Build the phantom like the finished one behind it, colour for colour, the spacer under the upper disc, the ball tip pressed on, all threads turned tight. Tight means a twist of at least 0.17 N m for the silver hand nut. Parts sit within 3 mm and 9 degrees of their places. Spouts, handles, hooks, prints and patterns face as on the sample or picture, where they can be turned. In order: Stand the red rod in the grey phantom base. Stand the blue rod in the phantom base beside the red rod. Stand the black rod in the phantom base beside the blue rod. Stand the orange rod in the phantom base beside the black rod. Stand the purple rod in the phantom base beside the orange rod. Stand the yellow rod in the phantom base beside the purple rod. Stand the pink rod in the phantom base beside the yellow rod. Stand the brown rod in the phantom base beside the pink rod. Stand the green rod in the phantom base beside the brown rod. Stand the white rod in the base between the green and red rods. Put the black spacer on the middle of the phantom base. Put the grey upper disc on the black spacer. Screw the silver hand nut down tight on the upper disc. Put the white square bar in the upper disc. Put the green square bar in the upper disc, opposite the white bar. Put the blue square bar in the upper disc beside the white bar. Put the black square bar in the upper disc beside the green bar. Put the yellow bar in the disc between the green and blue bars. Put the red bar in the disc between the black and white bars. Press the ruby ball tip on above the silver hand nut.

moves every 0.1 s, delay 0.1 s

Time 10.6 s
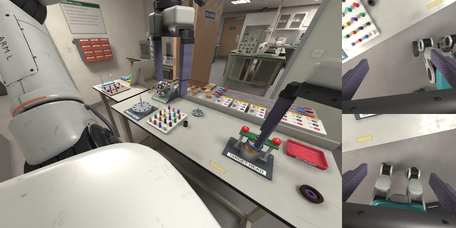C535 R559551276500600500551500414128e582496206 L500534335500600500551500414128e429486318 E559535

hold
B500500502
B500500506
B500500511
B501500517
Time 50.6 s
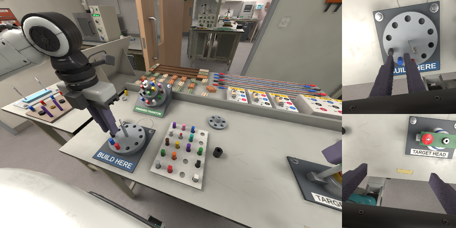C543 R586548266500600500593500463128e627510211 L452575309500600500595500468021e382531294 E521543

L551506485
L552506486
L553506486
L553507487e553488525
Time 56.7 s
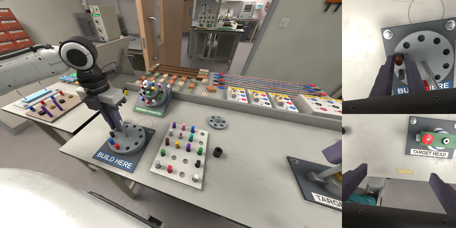C543 R586548266500600500593500463128e627510211 L449587321500600500595500468021e381534293 E521543

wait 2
L501486500
L503473500
L515471501
L528476501500500500506e523485524
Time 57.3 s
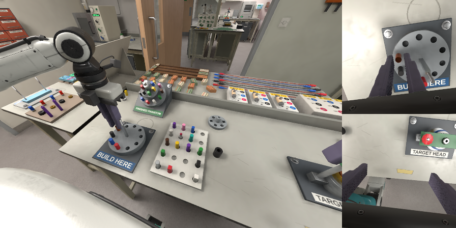C543 R586548266500600500593500463128e627510211 L450581321500600500595500468021e382533294 E521543

L540488495e530485528
L547498488e535487529
L550503484
L551504484
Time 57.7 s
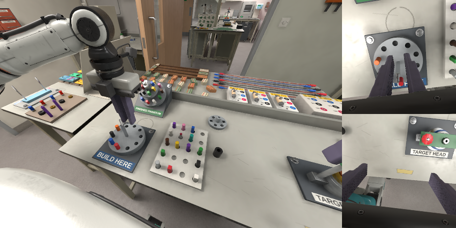C543 R586548266500600500593500463128e627510211 L466575319500600500595500468025e395527306 E521543

L550504483
L550503483
L550503483
L550503483e550492513
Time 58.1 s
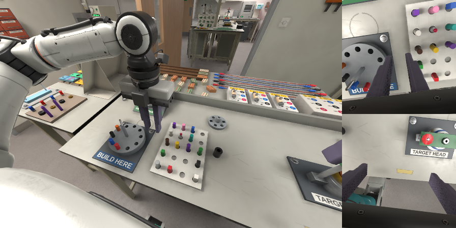C543 R586548266500600500593500463128e627510211 L489576311500600500595500468027e415523317 E521543

L549505483e550491508
L546507484
L534510488
L520512493
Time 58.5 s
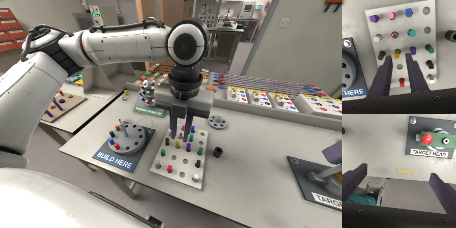C543 R586548266500600500593500463128e627510211 L510578304500600500595501468027e438520321 E521543

L509508497
L503503499
hold
hold
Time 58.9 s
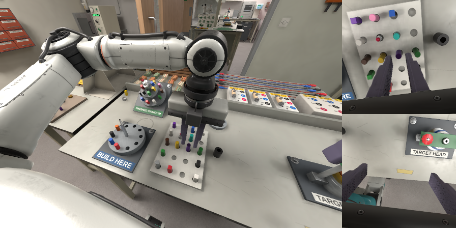C543 R586548266500600500593500463128e627510211 L516582302500600500595500468027e444521322 E521543

L499508501
L500516502
L500518502
L499514501
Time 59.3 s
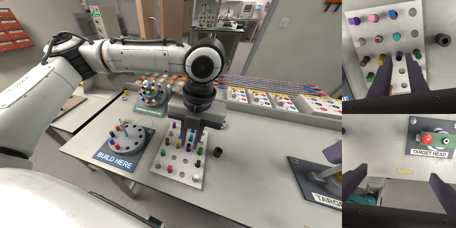C543 R586548266500600500593500463128e627510211 L516585302500600500595500468027e444523322 E521543

L499507500
hold
hold
L500500500500500500479
hold
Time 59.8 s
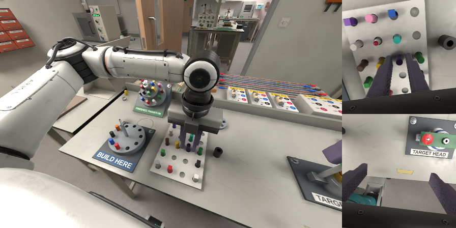C543 R586548266500600500593500463128e627510211 L516589302500600500595500468027e443525323 E521543

hold
hold
hold
hold
hold
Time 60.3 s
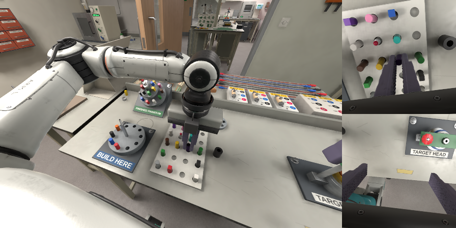C543 R586548266500600500593500463128e627510211 L516589302500600500595500468011e443525323 E521543

hold
L500488500
L497476501
L487469505
L476470510
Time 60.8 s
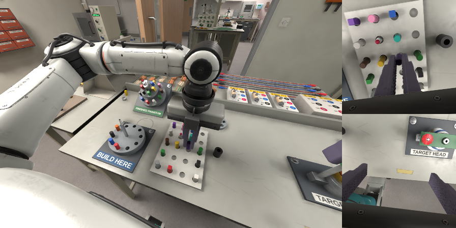C543 R586548266500600500593500463128e627510211 L515584302501600500595500468011e443523322 E521543

L465481514
L457494517
L454501518e453505491
L454503517e455507488
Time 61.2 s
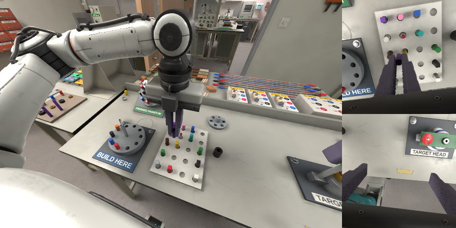C543 R586548266500600500593500463128e627510211 L501575308501600500595499468011e427521320 E521543

L454503517e457509485
L454503518e458510482
L454503518500500501500e461510480
L455504518e463510478
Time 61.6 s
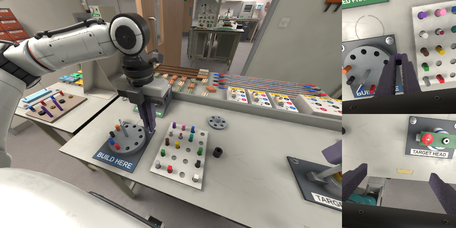C543 R586548266500600500593500463128e627510211 L480577316501600500595499468011e406526313 E521543

L456505518500500501500e465508476
L458507516
L469509512
L482511507
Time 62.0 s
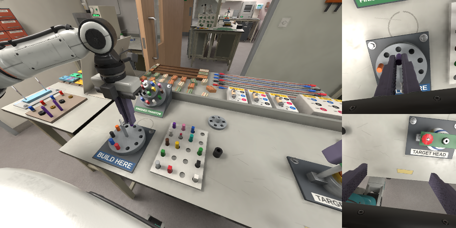C543 R586548266500600500593500463128e627510211 L460579324501600500595499468011e390530303 E521543

L493507503
L498502501
hold
hold
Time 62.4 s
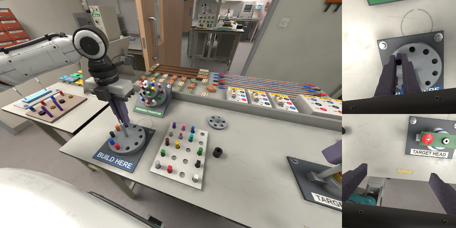C543 R586548266500600500593500463128e627510211 L455582326500600500595500468011e387532300 E521543

hold
L501502500
L501504500
L500505500
L500505500
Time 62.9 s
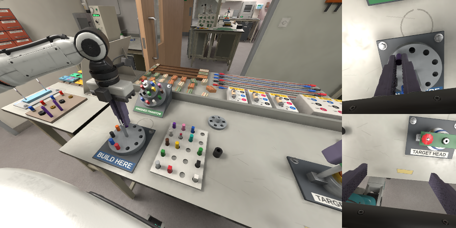C543 R586548266500600500593500463128e627510211 L456583326500600500595500468011e387532300 E521543

L500506500
L500506500
L500505500
L500504500500500500510
